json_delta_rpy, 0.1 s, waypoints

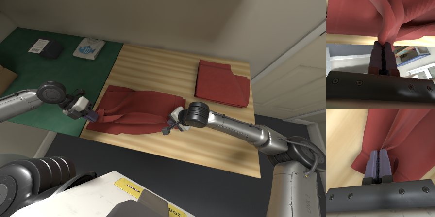R 352 41 56, -10 44 -89, 37 85 38, 3. L 206 386 80, -10 -52 -85, 58 -73 38, 4. Base. Head 25 69. Camera 211 24 577, 33 15 -93, 42 -91 0

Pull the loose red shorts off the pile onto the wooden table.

{"right": {"position": {"x": -0.5, "y": -2.9, "z": -2.6}, "rotation": {"roll": 5.8, "pitch": -4.2, "yaw": -0.2}, "grip": 0.05}, "left": {"position": {"x": 0.4, "y": 2.9, "z": -4.9}, "rotation": {"roll": -3.8, "pitch": -6.1, "yaw": 1.7}, "grip": 0.06}, "base": {"forward": 0.1, "left": -0.3, "turn_left": 0.0}}
